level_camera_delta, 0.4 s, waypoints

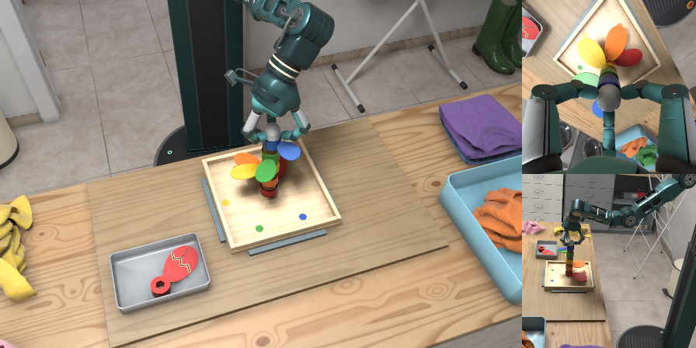R 43 733 683, 1 100 1, 81 -1 59, 34, tips 0 -25 136, 22 13 135, -21 12 136. Camera 966, 2 78 62, 100 -3 0

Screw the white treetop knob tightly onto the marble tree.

R499500501500389500499t500500500i500499500m500500500
